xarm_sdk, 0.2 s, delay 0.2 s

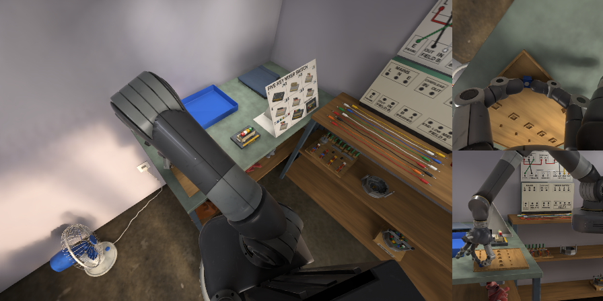R 575 237 22, 3 -2 -100, 89 -46 3, 10, tips 0 -19 159, 30 125 157, 0 14 161, -30 124 157. Camera 20 134 830, 54 -18 -82, -31 -95 0
arm.set_servo_cartesian([574.9, 236.7, 22.4, 178.2, 0.2, 62.7])
arm.set_gripper_position(55)
arm.move_thumb(0.0, -18.8, 159.0)
arm.move_index(30.3, 124.8, 156.9)
arm.move_middle(0.0, 14.4, 161.1)
arm.move_ring(-30.3, 124.4, 157.3)

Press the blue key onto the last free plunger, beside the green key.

arm.set_servo_cartesian([575.0, 235.2, 27.8, 178.2, 0.2, 62.7])
arm.set_gripper_position(0)
arm.move_thumb(0.0, -16.9, 156.4)
arm.move_index(30.3, 116.9, 163.7)
arm.move_middle(0.0, 9.4, 157.4)
arm.move_ring(-30.3, 117.3, 163.3)
